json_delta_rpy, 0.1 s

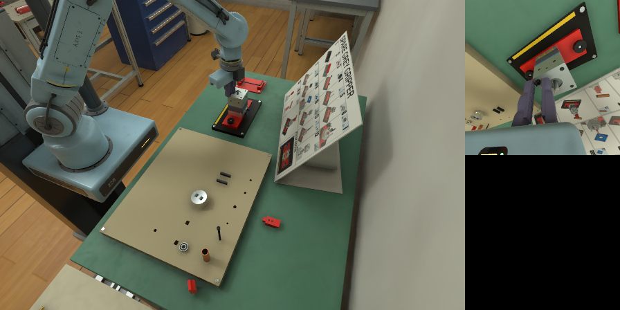R 434 336 95, 0 0 -100, 35 94 0, 13. Base. Camera 712 -303 602, -26 58 -77, 92 38 -2

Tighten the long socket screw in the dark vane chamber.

{"arm": {"position": {"x": -1.2, "y": -0.2, "z": -0.4}, "rotation": {"roll": 0.1, "pitch": -0.1, "yaw": 11.1}}}
